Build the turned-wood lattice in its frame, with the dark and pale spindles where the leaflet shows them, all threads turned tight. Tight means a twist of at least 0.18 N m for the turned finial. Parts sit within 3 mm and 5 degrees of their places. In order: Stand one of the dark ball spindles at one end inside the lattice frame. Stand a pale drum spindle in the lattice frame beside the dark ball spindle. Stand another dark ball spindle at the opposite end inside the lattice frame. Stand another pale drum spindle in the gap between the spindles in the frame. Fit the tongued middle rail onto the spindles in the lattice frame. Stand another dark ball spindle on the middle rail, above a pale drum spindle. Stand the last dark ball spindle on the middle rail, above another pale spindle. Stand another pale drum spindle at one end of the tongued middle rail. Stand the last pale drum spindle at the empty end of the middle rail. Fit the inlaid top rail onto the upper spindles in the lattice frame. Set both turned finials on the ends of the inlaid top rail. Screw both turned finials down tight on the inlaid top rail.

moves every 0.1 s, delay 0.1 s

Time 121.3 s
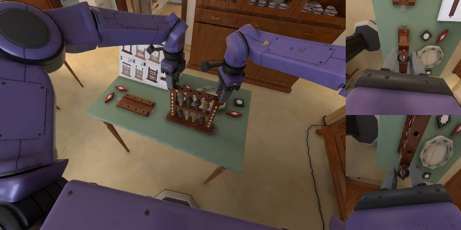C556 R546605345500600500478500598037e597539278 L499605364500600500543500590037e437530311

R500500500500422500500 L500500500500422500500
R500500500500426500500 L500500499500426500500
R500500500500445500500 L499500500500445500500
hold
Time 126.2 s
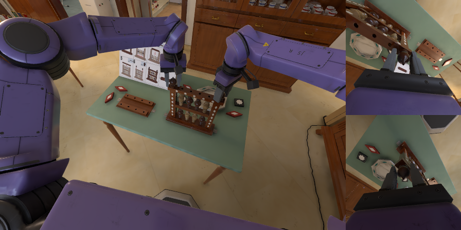C556 R546606345500600500422500437037e598542279 L499606364500600500400500499037e432537314

R500500500500455500500 L500500500500455500500e502496498
R500500500500437500500 L500500500500437500500
R500500500500428500500 L500499500500428500500
R500499499500424500500 L500499500500424500500
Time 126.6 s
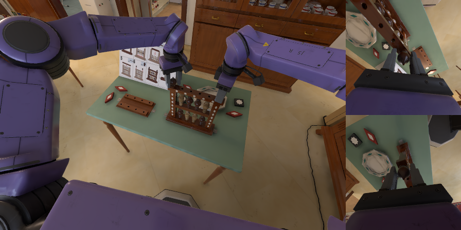C556 R546606345500600500457500410037e598542279 L499606364500600500410500455037e433536314

R500499500500423500500 L500499500500423500500
R499500500500422500500 L500500500500422500500
R500500500500422500500 L500500500500422500500
R500500500500422500500 L499500500500422500500
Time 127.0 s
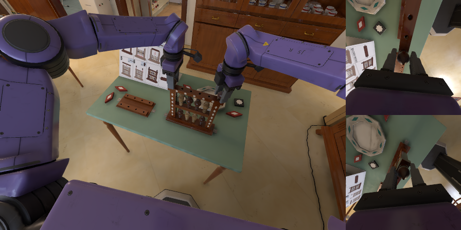C556 R546606345500600500537500407037e597541279 L499606364500600500471500404037e433535314

R500500500500423500500 L500500500500422500500e502495497
R500500500500423500500 L500500499500422500500
R500500500500423500500 L500500499500423500500
R500500500500422500500 L500500499500423500500
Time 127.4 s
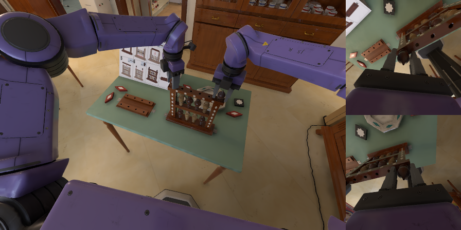C556 R546606345500600500593500464037e597540279 L499606364500600500551500414037e434534313

R500500499500422501500 L500499500500423500500
R500499499500422501500 L500500500500422500500
R500499500500422501500 L500499500500422500500e505494497
R500499500500422500500 L500500500500422500500
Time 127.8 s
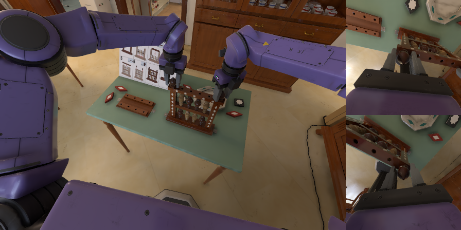C556 R546606345500600500590500544037e597540279 L499606364500600500598500479037e434533313

R500500500500423500500 L500500500500422500500
R500500500500423500500 L499500500500422500500
R500500500500423500500 L500499500500423500500
R500500500500422500500 L500500500500423500500
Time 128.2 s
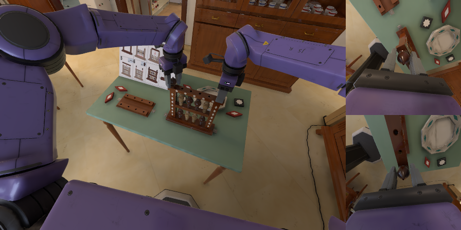C556 R546606345500600500529500596037e597540279 L499606364501600500582499558037e436531312

R500500500500422500500 L500500500499423500500e508493496
R500500500500422500500 L500500500500422500500
R500500500500422500500 L500499500500422500500
R500500500500422500500 L500499499500422500500
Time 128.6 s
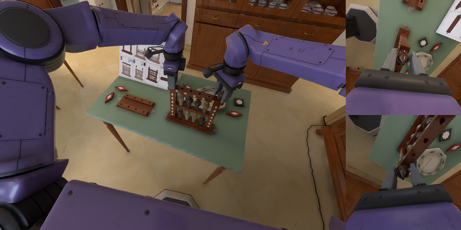C556 R546606345500600500449500586037e597539279 L499606364500600500514500599037e437529310

R500500499500426500500 L500500499499426500500
R500500499500446500500 L500500500500445500500
R500500500500468500500
R500500500 L500500500500486500500
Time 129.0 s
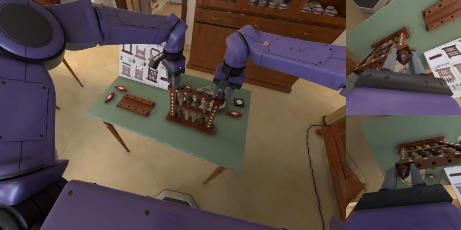C556 R546606345500600500405500531037e597539278 L499606364500600500445500583037e439527309

R500500500500495500463 L500500500500495500463
hold
hold
hold
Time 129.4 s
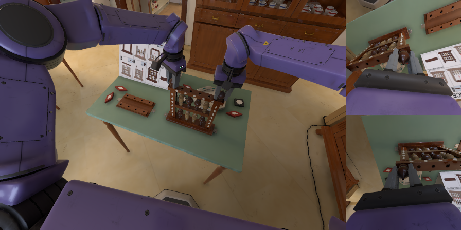C556 R546606345500600500403500524028e597539278 L499606364500600500438500579028e440527309

R500500500499504500500 L500500499500504500500
R500500500500523500500 L500500499500523500500
R500500500500545500500 L500500499500545500500
R500500500500563500500 L500500499500564500500
R500500500500572500500 L500500499500573500500
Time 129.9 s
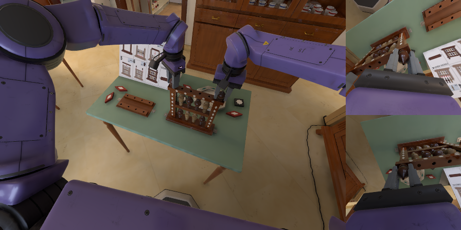C556 R546606345500600500409500541028e597539278 L499606364500600500453500589028e439528309

R500500500500576500500 L500500500500576500500
R500500500500577500500 L500500500500577500500
R500500500500578500500 L500500500500578500500e496504503
R499500500500578500500 L500500500500578500500
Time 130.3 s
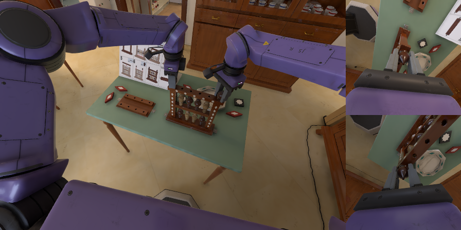C556 R546606345500600500464500593028e597539278 L499606364500600500529500596028e437530311

R499500500500578500500 L500500500500578500500
R499500500500578500500 L500500500500578500500
R499499500500578500500 L500500500500578500500
R499499500500578500500 L500500500500577500500
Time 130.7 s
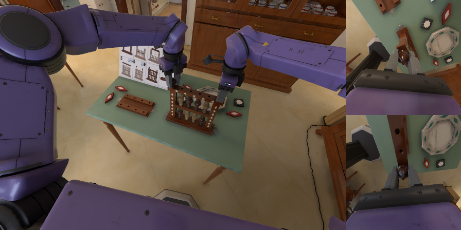C556 R546606345500600500544500590028e597540279 L499606364500600500590500543028e436532312

R500499500500577500500 L500500500500577500500
R500499500500577500500 L500499500500577500500
R500499501500577500500 L500499500500578500500
R500499501500578500500 L500499500500578500500
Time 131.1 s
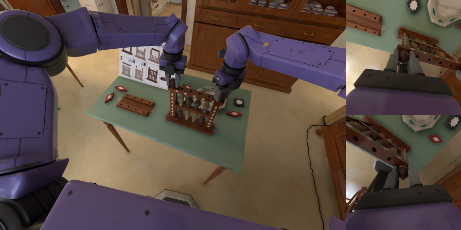C556 R546606344500600500596500529028e597540279 L499606364500600500593500464028e434534313

R500499501500578500500 L500499500500578500500
R500499501500578500500 L500499500500578500500e499501500
R500499501500578500500 L500499500500578500500
R500499501500578500500 L500499500500578500500
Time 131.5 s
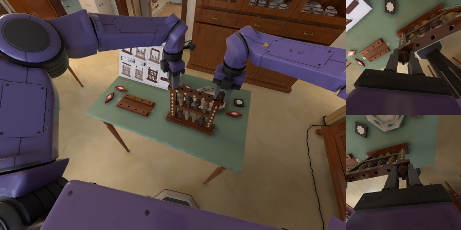C556 R546606344500600500586500449028e598541279 L499606364500600500536500407028e434535314

R500499500500578500500 L500499500500578500500
R500499500500578500500 L500499500500578500500
R500499500500579500500 L500500500500578500500
R500499500500579500500 L500500500500579500500
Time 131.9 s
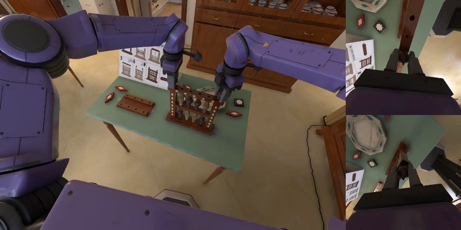C556 R546606345500600500522500403028e598542279 L499606364500600500457500410028e433536314

R500499500500580500500 L500500500500579500500
R500500500500575500500 L500500500500576500500
R500500500499556500500 L500500499500556500500
R500500500499534500500 L500500499500534500500
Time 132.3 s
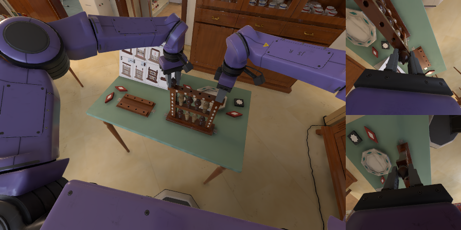C556 R546606345500600500444500417029e598542279 L499606364500600500405500470029e432537314

hold
R500500500500506500500
hold
hold
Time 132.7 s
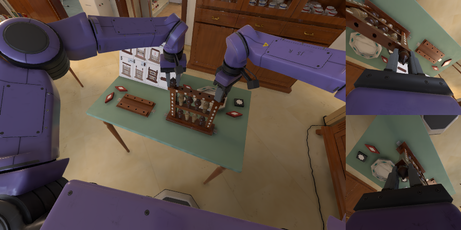C556 R546606345500600499423500436028e598543279 L499606364500600500400500498028e432537315

hold
R500500500500501500518 L500500500500501500518
hold
hold
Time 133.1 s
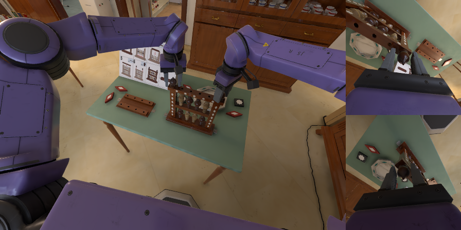C556 R546606345500600500423500437039e598543279 L499606364500600500400500498043e432537315

hold
R500499500 L500499500
R500493500 L500493500
R500484500 L500484500
R500469499 L499469500
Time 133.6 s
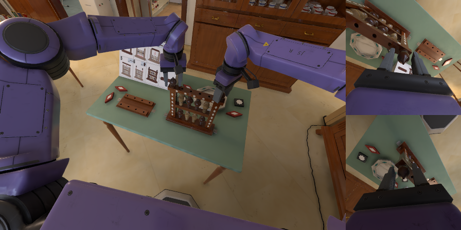C556 R546605345500600500422500437046e598543279 L499605364500600500400500499046e432537314

R502458497 L496458499
R511457485 L482458496
R521465471 L465465493e473481484
R529477460 L452477491e460485482
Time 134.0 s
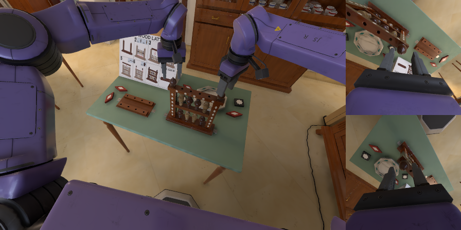C556 R548594343500600500422500437046e598538277 L496594364500600500400500499046e431533312

R532487457 L447486491e457490482
R528493462 L454493492
R522497470 L464497494
R514499482 L477499496
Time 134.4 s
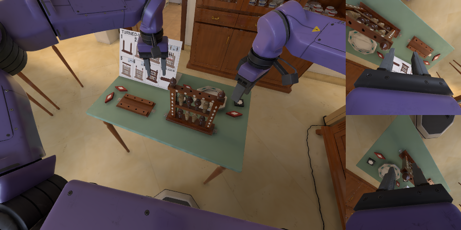C555 R557589331500600500422500437046e608535266 L481589362501600501400501499046e419529307

R508500490
hold
hold
hold
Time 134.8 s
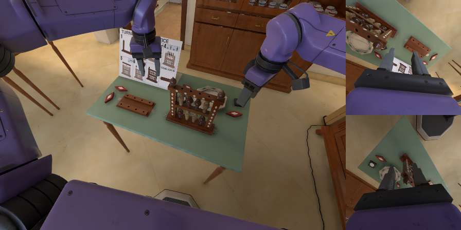C556 R559589327500600500422500437046e611536262 L477589361500600500400500499046e414529305

L500500500
hold
hold
hold
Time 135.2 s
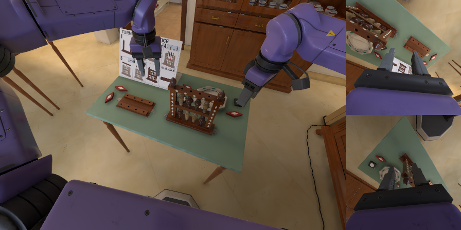C556 R559589327500600500422500437046e611536261 L477589361500600500400500499046e414528305

hold
hold
hold
hold
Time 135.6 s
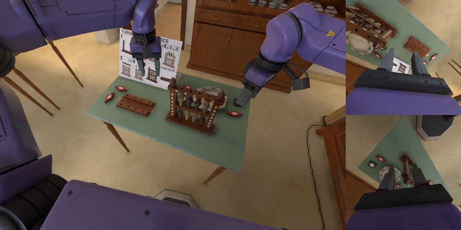C556 R559589327500600500422500437046e611536261 L477589361500600500400500499046e414528305

done
